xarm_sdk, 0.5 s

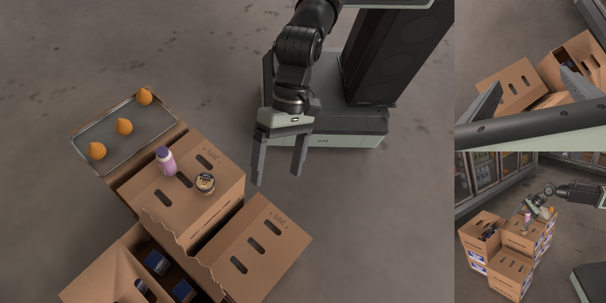R 332 748 804, 7 59 -80, 84 39 37, 96. Camera 422 1033 1408, 2 -49 -87, -100 -3 -1
arm.set_servo_cartesian([332.4, 748.5, 804.1, 155.5, -27.9, 127.1])
arm.set_gripper_position(742)

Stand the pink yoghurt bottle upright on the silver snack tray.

arm.set_servo_cartesian([481.6, 710.6, 837.7, 158.7, -43.5, 99.0])
arm.set_gripper_position(696)
